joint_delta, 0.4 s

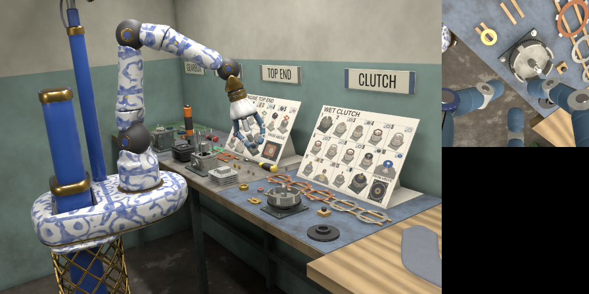R joints 47 0 21 120 -8 45 37, 407 -201 220, 19 -20 -96, 48 -83 27, 29, tips 0 -22 146, 19 12 147, -19 11 147. Torso joints 514. Base. Camera -182 -1390 580, 36 90 -27, 92 -39 -8

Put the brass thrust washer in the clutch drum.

R274615311474561545288501i500500500m500500500
